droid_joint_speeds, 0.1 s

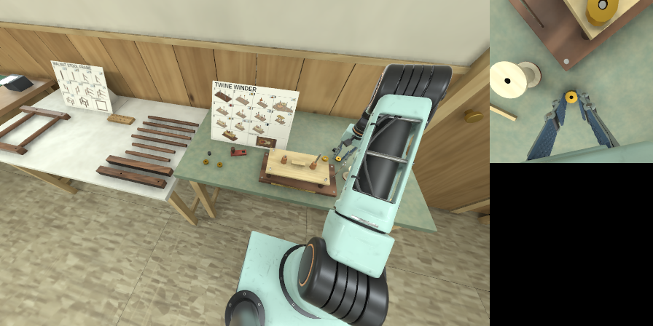R joints 8 56 -14 78 16 48 -6, 600 -173 26, 1 0 -100, 35 94 0, 25. Torso joints 386. Base. Camera -11 155 691, 55 16 -82, 27 -96 0

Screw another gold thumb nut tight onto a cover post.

[-0.01, -0.07, -0.01, 0.01, -0.01, 0.05, 0.01, 1.00, 0.001, 0.000, 0.000, 0.00]
